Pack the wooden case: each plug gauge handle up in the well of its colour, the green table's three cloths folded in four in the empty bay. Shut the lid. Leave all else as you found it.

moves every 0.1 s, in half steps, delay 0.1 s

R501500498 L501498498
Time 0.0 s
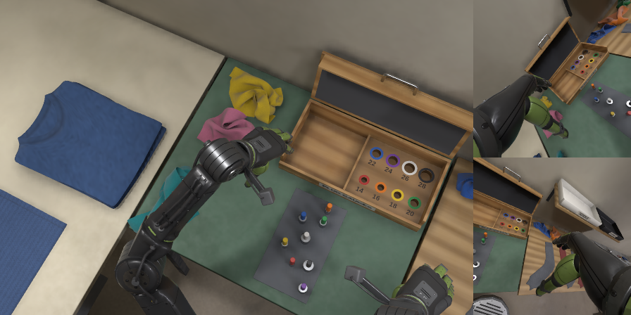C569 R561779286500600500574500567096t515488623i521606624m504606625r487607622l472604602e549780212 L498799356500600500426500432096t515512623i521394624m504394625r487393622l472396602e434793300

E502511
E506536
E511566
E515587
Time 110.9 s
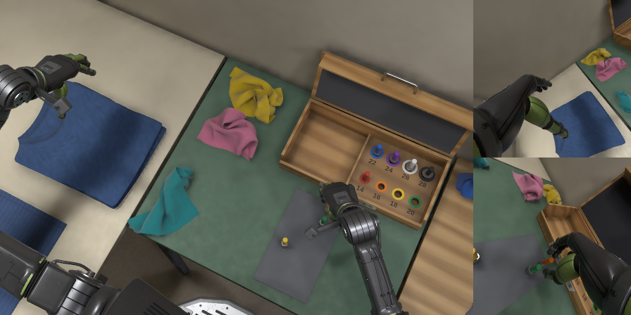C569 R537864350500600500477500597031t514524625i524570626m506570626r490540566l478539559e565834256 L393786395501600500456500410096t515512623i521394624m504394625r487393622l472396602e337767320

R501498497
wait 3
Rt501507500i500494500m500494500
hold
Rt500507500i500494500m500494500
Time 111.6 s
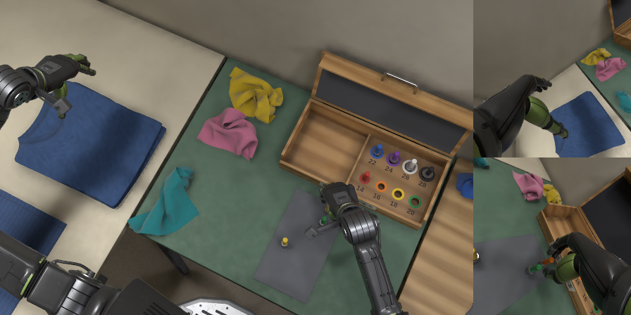C569 R537865350500600500477500597029t515525625i524569626m506569626r490540566l478539559e565835256 L393786395501600500456500410096t515512623i521394624m504394625r487393622l472396602e337767320

Rt500506500i500494500m500494500
Rt500506500i500494500m500494500
Rt500506500i500494500m500494500
Rt500504499i500497499m500498499
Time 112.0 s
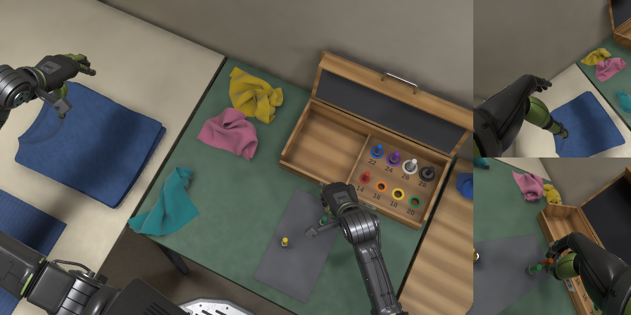C569 R537865350500600500477500597010t515534625i524560626m506560626r490540566l478539559e565835256 L393786395501600500456500410096t515512623i521394624m504394625r487393622l472396602e337767320

Rt501510497i499495498m500495498r500500498l501501499
Rt501514495i499494498m500494497r500500497l501501497
Ri499493498m500493497
Rt501514495i499493498m499492497r500500497l501500497
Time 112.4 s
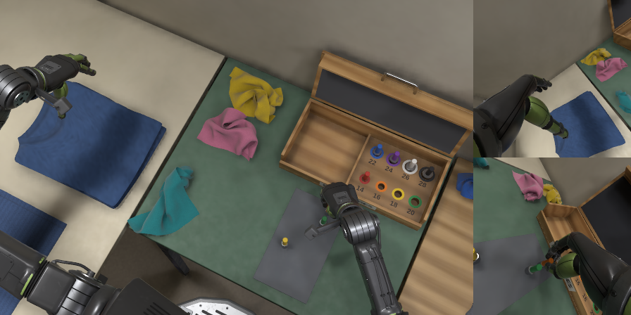C569 R537865350500600500477500597005t515538624i524557625m507558625r490540564l479540558e565835256 L393786395501600500456500410096t515512623i521394624m504394625r487393622l472396602e337767320

Rt501513495r500500497
Rt501512496m499493497l500500498
Rt501511496i499495498m500494497r500500497l500500498
Rt500509497l500500498
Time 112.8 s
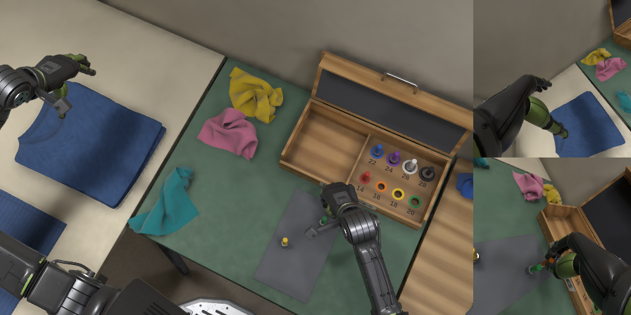C569 R537865350500600500477500597004t516539624i524557625m506558625r490540561l479540555e565835256 L393786395501600500456500410096t515512623i521394624m504394625r487393622l472396602e337767320

Rr500501497l500501498
Rl500501498
Rr500501498
Rr500501498l500501498
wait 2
